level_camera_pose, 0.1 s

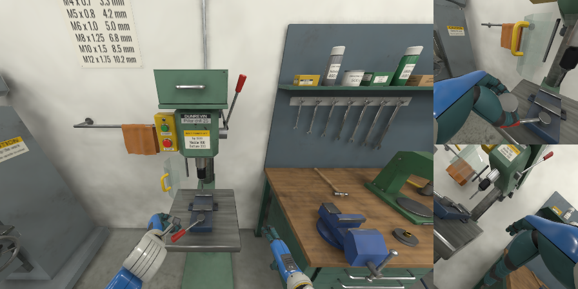R 193 578 316, -7 76 64, -9 -65 76, 96, tips 15 -12 123, 21 106 124, 4 106 125. L -169 518 372, 40 71 58, 82 0 -57, 43, tips 15 -17 124, 21 -74 126, 4 -76 125. Base. Head 0 26. Camera 1634, 0 44 90, 100 0 0
R548645329493576564491435576096t500500500i500500500m500500500 L458629343540571558582500443043t500500500i500500500m500500500 B500500500 E500500

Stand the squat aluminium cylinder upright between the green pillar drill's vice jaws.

R548648329493576564492435576096 L458633343540571558582500443028t502485497i499509498m501508498
